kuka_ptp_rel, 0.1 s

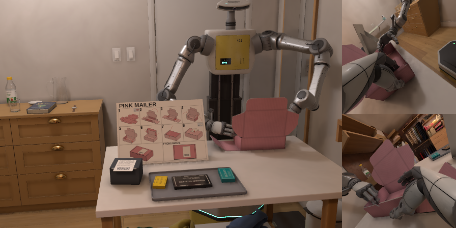R joints 9 33 -46 100 43 5 59, 565 -58 67, 14 96 -23, 97 -9 21, 84, tips 10 1 134, 25 101 135, 6 101 136, -11 101 131. L joints 78 47 -124 80 -4 32 62, 593 149 44, 0 -5 -100, 10 99 -5, 15, tips 17 -42 134, 25 -74 135, 7 -71 136, -11 -43 70. Torso joints 804. Base. Camera 2360 -524 633, -97 6 -25, 6 100 -2

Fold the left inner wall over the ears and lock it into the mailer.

R: GRIP(84.0)
L: PTP_REL {A1 0.47, A2 -0.15, A3 -0.50, A4 0.15, A5 -0.24, A6 -0.25, A7 0.52}
L: GRIP(12.1)
L: SET_thumb({thumb_x -0.3, thumb_y -1.1, thumb_z 0.0})
